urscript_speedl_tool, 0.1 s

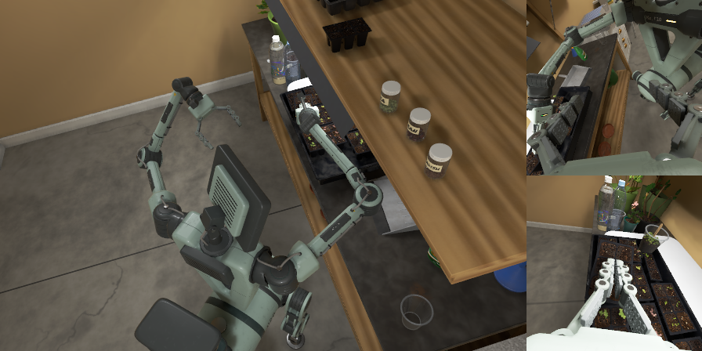R 31 1093 1225, -4 46 89, 100 0 5, 2. L -252 981 979, 58 53 -62, -80 25 -54, 116. Camera 1301, -10 77 63, 99 12 0

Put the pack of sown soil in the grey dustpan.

speedl(in_tool([-0.006, 0.045, -0.119, -0.58, -0.22, 0.29]), a=5) # right
rq_move(255) # right
speedl(in_tool([0.000, 0.000, 0.000, 0.00, 0.00, 0.00]), a=5) # left
rq_move(0) # left
